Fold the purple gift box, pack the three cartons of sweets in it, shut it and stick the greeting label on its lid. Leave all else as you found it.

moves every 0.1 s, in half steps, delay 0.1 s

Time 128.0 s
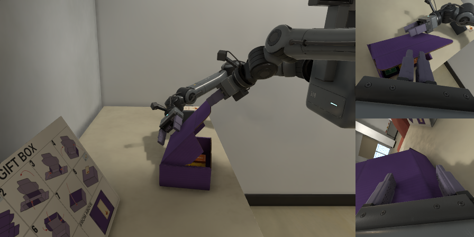C519 R494602490491527404437573527083e569555589 L529560466449567554560482578005e599506359

L530516590501450457495e433434628
L530516590501450457500e442448632
L530514586504454461500e454464623
L520510555502472476500
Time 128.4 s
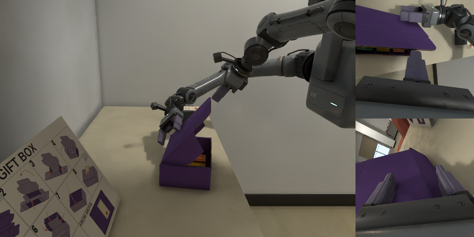C519 R494602490491527404437573527083e569555589 L535563486456582538519467593000e584492386

L506504517500490491500
hold
hold
L487492507500502500500
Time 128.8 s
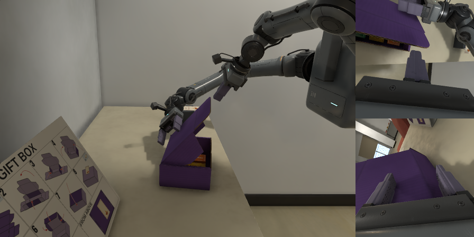C519 R494602490491527404437573527083e569555589 L537564491459585534509466594000e581490396

L474484513500504500500
L470484513502504501500
L474492510502504501500
L483504509500502500500
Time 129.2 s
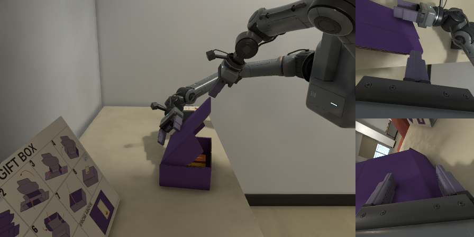C519 R494602490491527404437573527083e569555589 L531562493460584536511466593000e580490397

L493514508
L505524503
L514534499
L518542496501498503500
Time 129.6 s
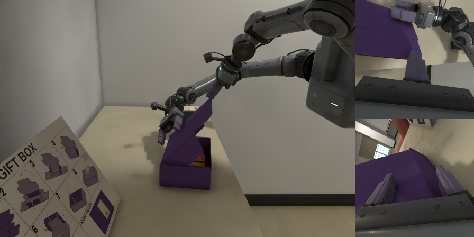C519 R494602490491527404437573527083e569555589 L531565494460584536512466593000e578491399

L518542496e494510499
L518540496501498503500
L518540496
L516542495498500503500
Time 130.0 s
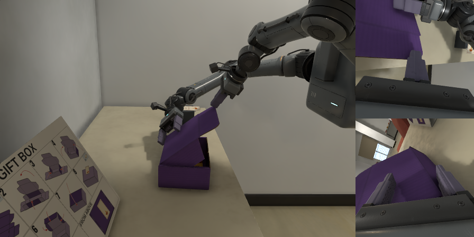C519 R494602490491527404437573527083e569555589 L536573494458583537511465593000e577494398

L514544496498498503500
L510546499500498504500
L504546497
L497546498
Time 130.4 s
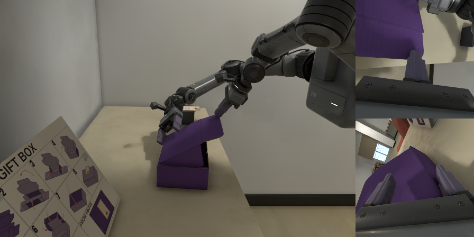C519 R493602490491527404436572527084e569555589 L540581494457583536512466593000e575497399

L488546500500500500500e486522508
L480546503500500496500
L475542504499502490500
L476536505498506483500
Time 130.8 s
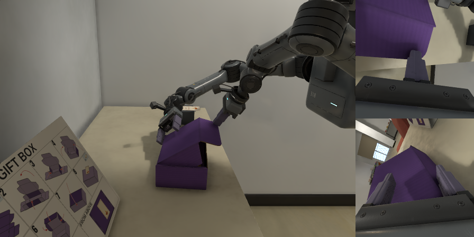C519 R493602490491528404436572527083e569555589 L538591494460585536511466593000e572502400

L475530504498510476500
L470526504497512473500
R508502498500500500500 L469522503496510470500
R510504499501498510500 L478518502498508476500
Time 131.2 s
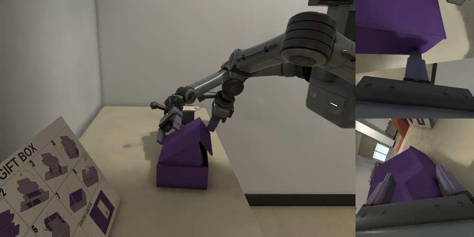C519 R493602490491528404436572527083e569555589 L533596494480591536512466593000e569507402

R511508501501496519497 L487518499500506484500
R512508507501496526500 L492518498499504490500
R513510510504496530496e507488516 L496520500499502493500
R513512510505494532500 L499526502500502496500
